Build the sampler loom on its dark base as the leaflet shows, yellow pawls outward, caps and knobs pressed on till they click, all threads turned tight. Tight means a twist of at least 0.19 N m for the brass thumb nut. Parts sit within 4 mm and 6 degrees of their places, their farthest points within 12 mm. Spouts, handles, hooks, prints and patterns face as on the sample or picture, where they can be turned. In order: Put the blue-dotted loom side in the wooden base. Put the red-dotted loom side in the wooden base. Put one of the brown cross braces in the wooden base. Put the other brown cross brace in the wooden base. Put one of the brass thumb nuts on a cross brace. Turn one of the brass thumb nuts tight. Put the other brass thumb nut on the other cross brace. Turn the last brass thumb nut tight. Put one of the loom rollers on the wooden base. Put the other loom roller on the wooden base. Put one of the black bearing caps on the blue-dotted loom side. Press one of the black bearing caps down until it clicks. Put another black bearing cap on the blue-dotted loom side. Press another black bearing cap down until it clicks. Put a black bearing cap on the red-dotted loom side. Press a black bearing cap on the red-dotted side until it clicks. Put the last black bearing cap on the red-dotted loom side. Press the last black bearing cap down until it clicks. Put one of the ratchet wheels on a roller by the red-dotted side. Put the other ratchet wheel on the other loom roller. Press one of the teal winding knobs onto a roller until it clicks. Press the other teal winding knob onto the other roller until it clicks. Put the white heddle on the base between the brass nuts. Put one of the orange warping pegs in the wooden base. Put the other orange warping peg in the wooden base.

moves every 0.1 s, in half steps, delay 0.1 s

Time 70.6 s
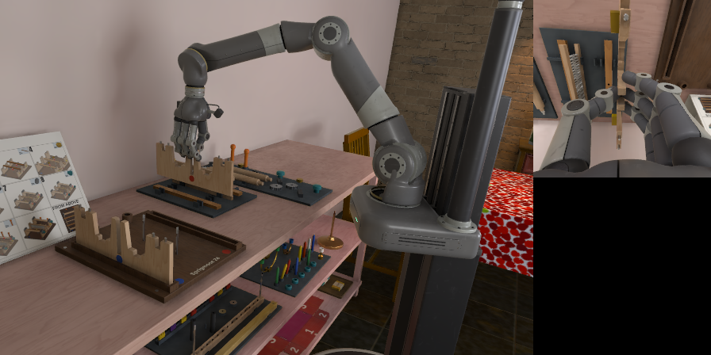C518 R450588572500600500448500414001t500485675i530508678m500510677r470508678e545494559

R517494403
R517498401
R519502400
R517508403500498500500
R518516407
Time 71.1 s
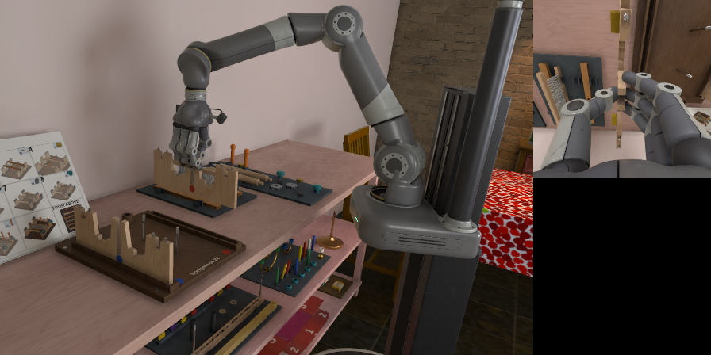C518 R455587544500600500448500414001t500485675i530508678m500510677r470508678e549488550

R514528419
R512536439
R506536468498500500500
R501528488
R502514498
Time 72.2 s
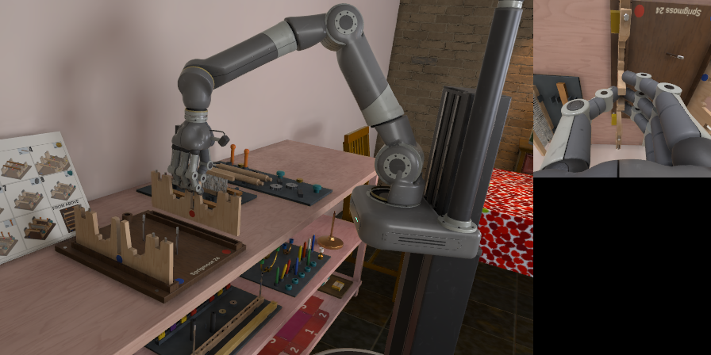C518 R458597525500600500449500414001t500485675i530508678m500509677r470508678e547489544

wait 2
R500508500496500502500
R498518500494500504500
R498520502496500502500
R500520500496500502500
R500516500
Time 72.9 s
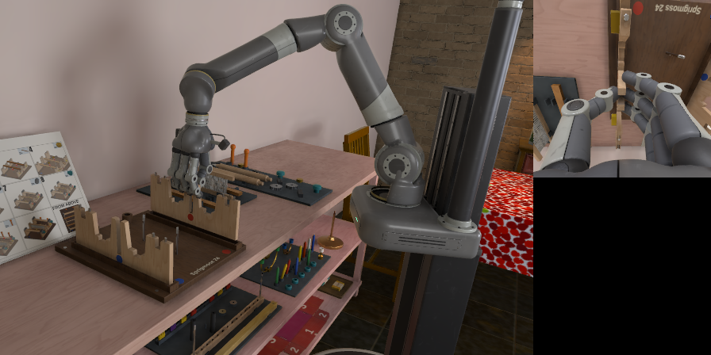C518 R458600525498600497449497414001t500485675i530508678m500509677r470508678e547489546

R500512500
R500506500
hold
hold
hold
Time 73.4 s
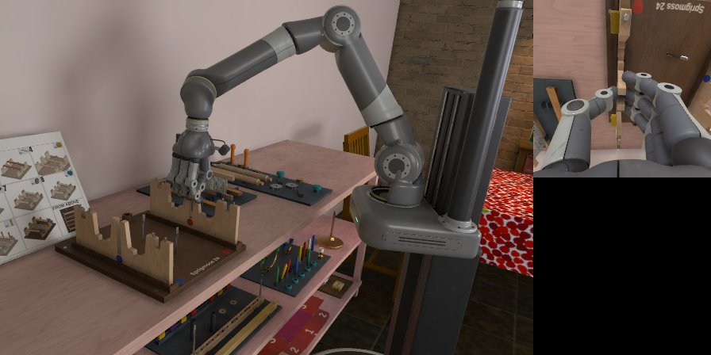C518 R458604525497600496449495414001t500485675i530508678m500509677r470508678e546490546

hold
R500502500
hold
Rm500487494r500481490
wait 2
R498510502
R498520500
R500526500
R500524502
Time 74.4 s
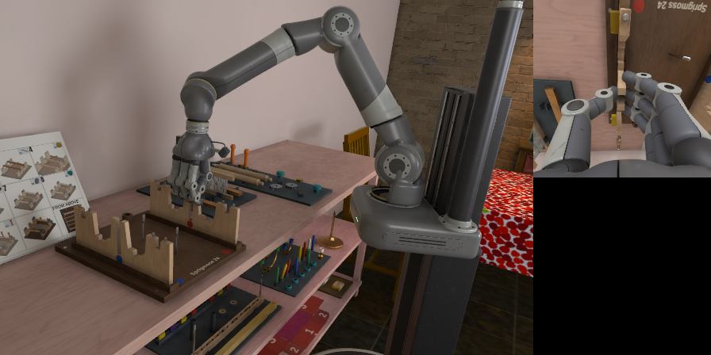C518 R458606525497600496449495414001t500485675i530508678m500509677r470507677e545490546

R500522502
Rt500527485r500485493
R500522500500498498500
hold
hold
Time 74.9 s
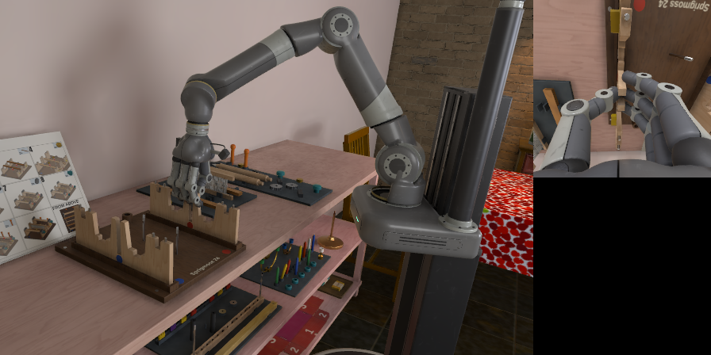C518 R458606525497600496449495414000t500486675i530508678m500509677r470507677e544491547

R500514500t500521490i500488495m500490496r500489495
R500508500t500507498i500496499m500497499r500496499
R498504500t500499500i500501500m500501500r500501500
R498502500t500498500i500502500m500502500r500502500
Rt500497500i500503500m500503500r500503500
R500498500t500497500i500504500m500504500r500504500
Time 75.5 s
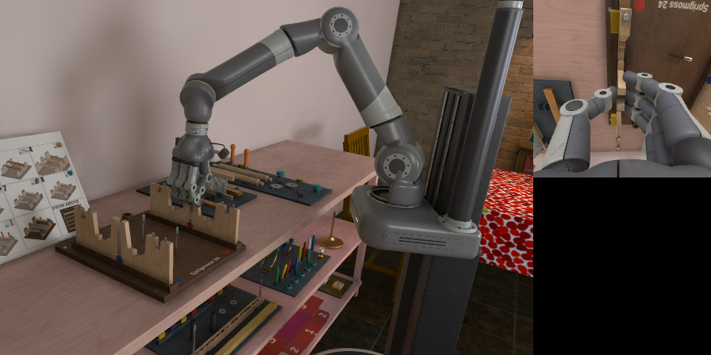C518 R458606525497600496449495414005t500483675i530510678m500511677r470509678e544491547

R500482500t500487500i500514499m500514500r500518500
R500464502t500477500i500521500m500520501r500521500
R499446508t500483500i500519500r500519500
R495440518t500493500m500510500
R491454545i500504500
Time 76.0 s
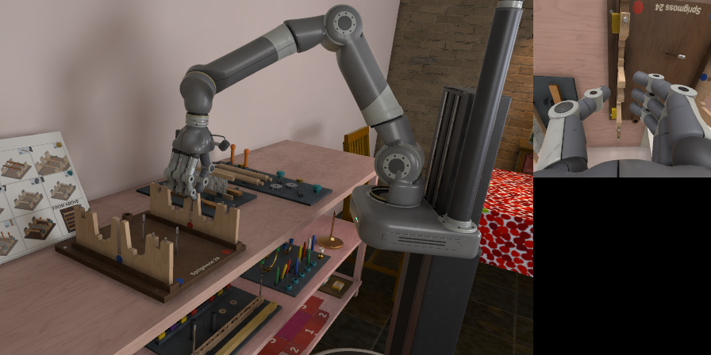C518 R457599526497600496450495414041t500465676i530529678m500529678r470529678e547489546

R485476571502502498500t500501500
R482498587m500501500e490516533
R479510596e485520539
R481518596502500500500e481522537
R480524594
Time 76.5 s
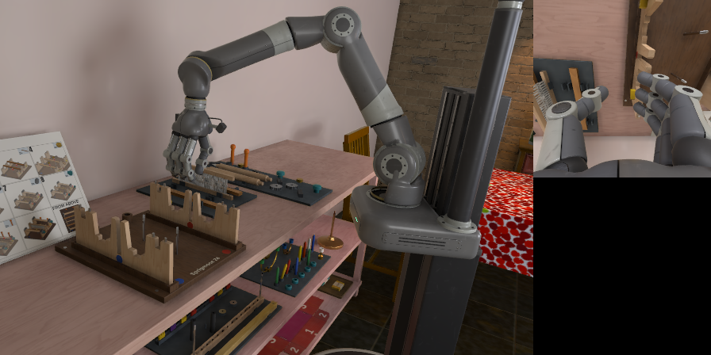C518 R453593545498600497449496414046t500464676i530533678m500533678r470533678e547490552

R480530592502500498500
R480534594
R482538591502502500500
R482540587504502500500
R482546583
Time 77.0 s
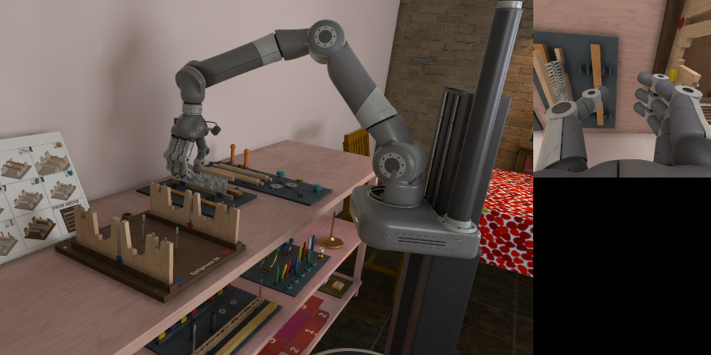C518 R448602571500600498448498414046t500464676i530533678m500533678r470533678e541499563

R483552577
R488556565
R491554547502500500500
R496544524
R497530508
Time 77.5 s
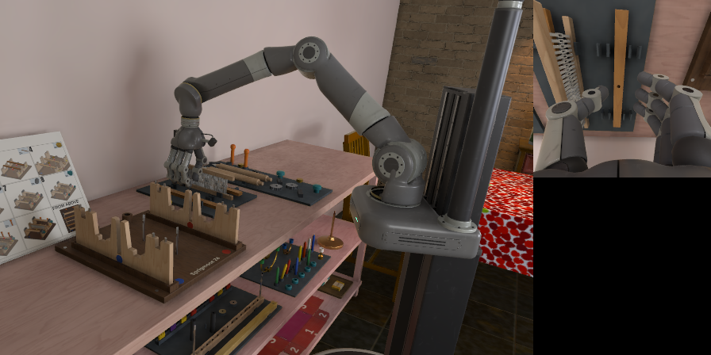C518 R444616591501600499448500415046t500464676i530533678m500533678r470533678e533511572

R500514502
hold
hold
hold
hold
hold
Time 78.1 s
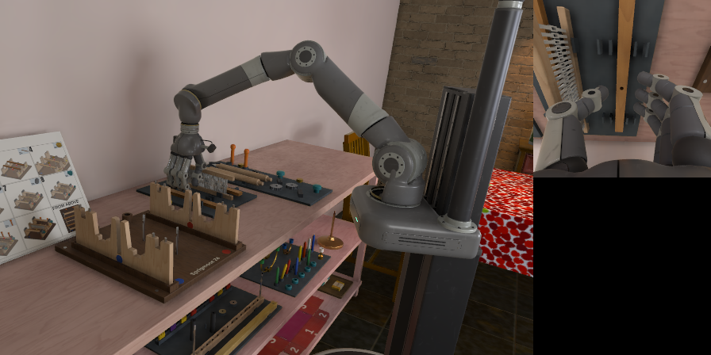C518 R444620592500600500448500415046t500464676i530533678m500533678r470533678e532512572

hold
R500518500t500508500i500492500m500492500r500492500
R502536498500502500500t500512500i500488500m500488500r500489500
R502540498t500512500i500488500m500488500r500489500
R500530500t500512500i500489500m500489500r500488500
R500516500t500503499i500499500m500499500r500499500
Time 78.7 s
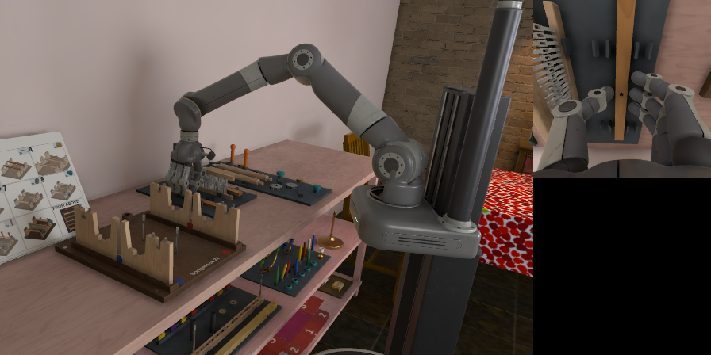C518 R444627592500600500447500415024t500475676i530522678m500522678r470523678e531515573

R500506500t500509497i500496499m500496499r500496499
Ri500496499m500496499r500497499
hold
Ri500496499m500496499
Rr500496499
Rm500496499
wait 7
R500478500500502502500
R496454496500506502500
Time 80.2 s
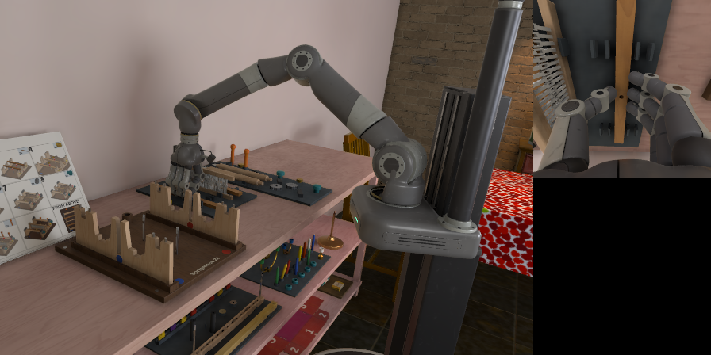C518 R444628592500600500447500415017t500479675i530519678m500519678r470519678e530516573

R483428487500516500500t500504499
R468414474500528498500t500503500i500498500m500498500
R455416463502534498500t500497503i500500501m500500501r500500501
R470452472502524500500t500500501i500499500m500499500r500499500
R489488489500508500500t500497502i500501501m500501501r500502501
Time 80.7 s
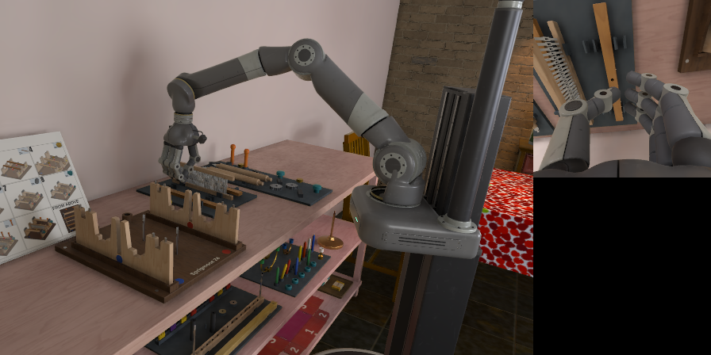C518 R437609587500600500432500427007t500485674i530515677m500515677r470516677e530511566

R500500502r500500501
hold
hold
Rt500498501i500502501m500501500r500502501
Rt500485505i500517504m500515504r500520506
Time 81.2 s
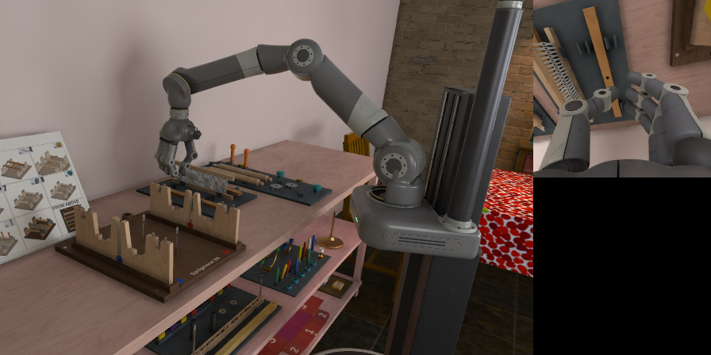C518 R436608585500600500429500429011t500482676i530516678m500516678r470516678e529511565

Rt500460508i500547506m500539506r500552505
Rt500440503i500591487m500561502r500579493
Rt500442496i500579482m500558495r500584475
Rt500458492m500538493r500556475
Rt500478494i500517490
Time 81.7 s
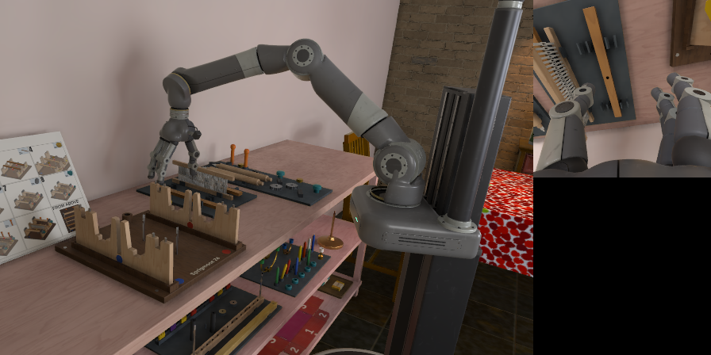C518 R436608585500600500429500429120t500430683i530597675m500573683r470594677e529511565

Rt500490496i500515489r500512491
Rt500495498i500512490
Rt500503499m500495500
R500498502t500510499m500488500
R502498502t500511500m500489500
